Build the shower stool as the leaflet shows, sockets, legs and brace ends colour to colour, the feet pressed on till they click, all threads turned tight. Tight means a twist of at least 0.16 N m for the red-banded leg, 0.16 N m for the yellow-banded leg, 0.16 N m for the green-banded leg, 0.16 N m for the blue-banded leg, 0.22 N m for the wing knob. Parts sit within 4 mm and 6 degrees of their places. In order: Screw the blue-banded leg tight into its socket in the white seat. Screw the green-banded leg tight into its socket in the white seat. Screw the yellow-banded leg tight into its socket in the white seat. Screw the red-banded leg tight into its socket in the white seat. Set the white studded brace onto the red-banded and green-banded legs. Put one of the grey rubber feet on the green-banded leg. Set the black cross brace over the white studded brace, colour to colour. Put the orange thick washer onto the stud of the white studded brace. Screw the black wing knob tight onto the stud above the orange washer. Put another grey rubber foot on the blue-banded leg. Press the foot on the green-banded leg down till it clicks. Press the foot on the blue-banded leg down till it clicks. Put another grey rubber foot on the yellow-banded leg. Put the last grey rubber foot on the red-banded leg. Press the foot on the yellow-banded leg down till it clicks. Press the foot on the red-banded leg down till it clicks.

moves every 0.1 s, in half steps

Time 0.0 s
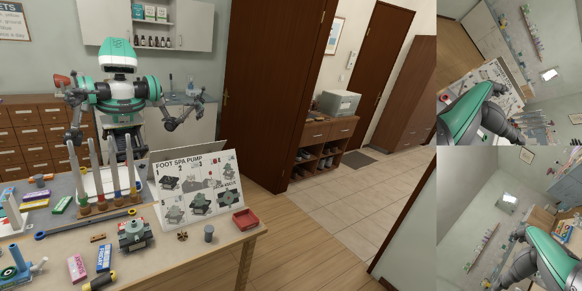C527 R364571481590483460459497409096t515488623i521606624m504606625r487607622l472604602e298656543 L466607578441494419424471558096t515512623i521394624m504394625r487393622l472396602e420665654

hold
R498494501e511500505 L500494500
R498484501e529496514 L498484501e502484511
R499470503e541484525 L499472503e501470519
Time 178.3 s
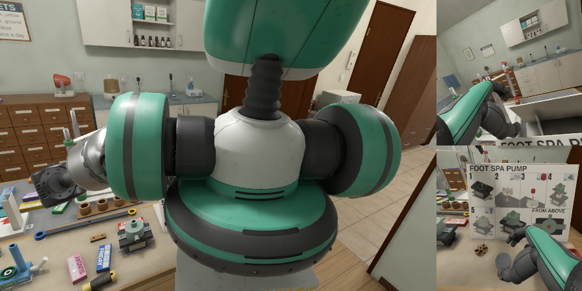C527 R511672416444582485475500597056t515511625i524582626m506582626r490540566l479539559e620596393 L450616463491582557566547442056t515489624i524418625m506418625r490459566l479461560e412594359

R499544498501498497500
R493554497
R488550496500500500500
R491542497e478522493
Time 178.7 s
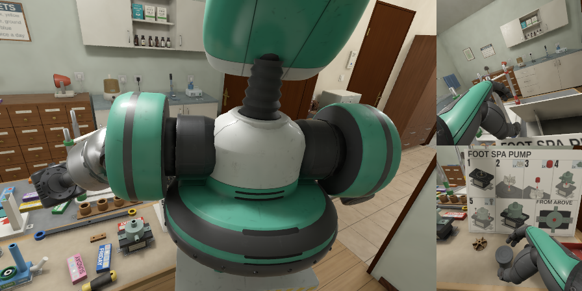C527 R510682415445582485475501597056t515511625i524582626m506582626r490540566l479539559e616601391 L450616463491582557566547442056t515489624i524418625m506418625r490459566l479461560e412594359

R493530497
R494514499
hold
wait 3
Rt500503500i500498500m500497500
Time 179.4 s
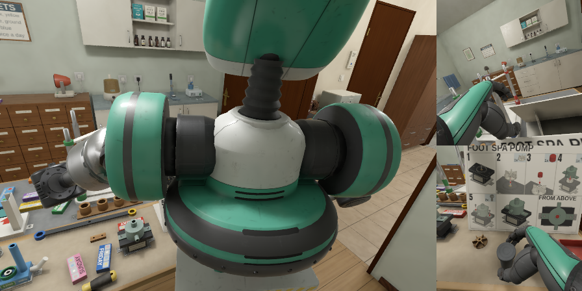C527 R509686415445582485475501597056t515511625i524582626m506582626r490540566l479539559e614603391 L450616463491582557566547442056t515489624i524418625m506418625r490459566l479461560e412594359

Rt500505500i500495500m500495500
Rm500495500
Rt500504500i500495500m500495500
Rt500504500i500494500m500495500
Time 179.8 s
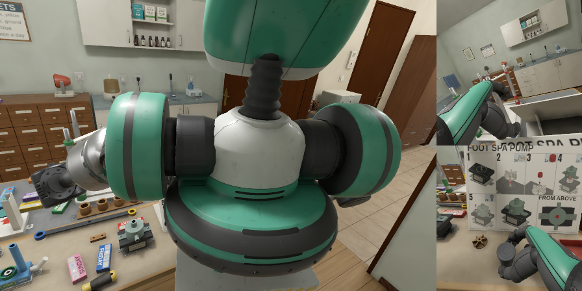C527 R509686415445582485475501597046t515516625i524577626m506577626r490540566l479539559e614603391 L450616463491582557566547442056t515489624i524418625m506418625r490459566l479461560e412594359

Rt500504500i500494500m500495500
Rt500504500i500494500m500495500
Rt500504500i500494500m500495500
Rt500505500i500494500m500495500
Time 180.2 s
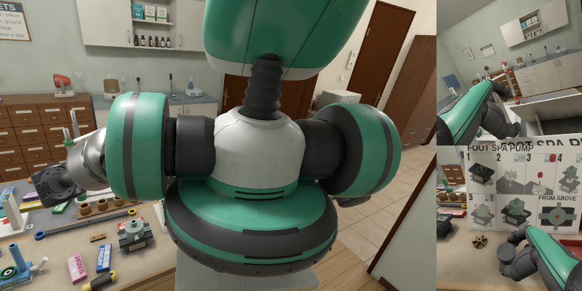C527 R509686415445582485475501597034t515521625i524569626m506570626r490540566l479539559e614603391 L450616463491582557566547442056t515489624i524418625m506418625r490459566l479461560e412594359

Rt500505500i500494500m500495500
Rt500505500m500494500
Rt500500499i500499500m500494500
Rt500505499i499496499m500498499
